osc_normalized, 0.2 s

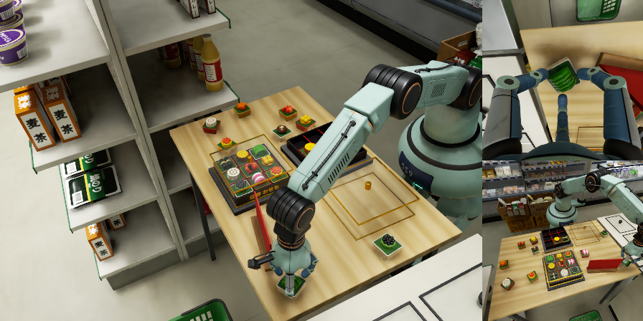R 611 207 47, 1 0 -100, -55 -83 -1, 52, tips 0 -34 147, 30 17 147, -30 17 147. Base. Camera 865 678 927, -25 -70 -67, -91 41 -10

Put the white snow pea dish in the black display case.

[0.006, 0.000, -0.020, 0.000, 0.000, 0.000, 0.46, 0.000, 0.057, 0.000, -0.057, -0.031, 0.000, 0.051, -0.031, 0.000, 0.000, 0.000, 0.000]
